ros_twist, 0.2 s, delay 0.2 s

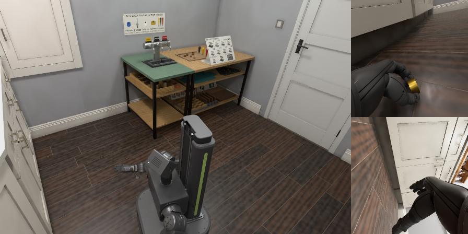R 279 -506 189, 45 -65 -61, 87 16 47, 81, tips 13 -10 103, 18 89 104, 3 90 105, -11 90 102, -24 88 86. L 546 250 24, -27 -40 -88, -82 57 0, 31, tips 12 -17 104, 20 -61 106, 6 -60 105, -8 -36 47, -18 -35 42. Base. Camera 323 738 1515, -32 -77 -55, -93 35 5

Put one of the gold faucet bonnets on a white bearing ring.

right_twist: {linear: {x: 0.000, y: 0.000, z: 0.000}, angular: {x: 0.00, y: 0.00, z: 0.00}}
right_gripper: {position: 0.081}
right_thumb: {thumb_x: 0.000, thumb_y: 0.000, thumb_z: 0.000}
right_index: {index_x: 0.000, index_y: 0.000, index_z: 0.000}
right_middle: {middle_x: 0.000, middle_y: 0.000, middle_z: 0.000}
right_ring: {ring_x: 0.000, ring_y: 0.000, ring_z: 0.000}
right_little: {little_x: 0.000, little_y: 0.000, little_z: 0.000}
left_twist: {linear: {x: -0.002, y: -0.007, z: 0.004}, angular: {x: 0.57, y: -0.40, z: 0.00}}
left_gripper: {position: 0.016}
left_thumb: {thumb_x: 0.000, thumb_y: 0.000, thumb_z: 0.000}
left_index: {index_x: 0.000, index_y: 0.000, index_z: 0.000}
left_middle: {middle_x: 0.000, middle_y: 0.000, middle_z: 0.000}
left_ring: {ring_x: 0.000, ring_y: 0.000, ring_z: 0.000}
left_little: {little_x: 0.000, little_y: 0.000, little_z: 0.000}
cmd_vel: {linear: {x: 0.000, y: 0.000}, angular: {z: 0.00}}
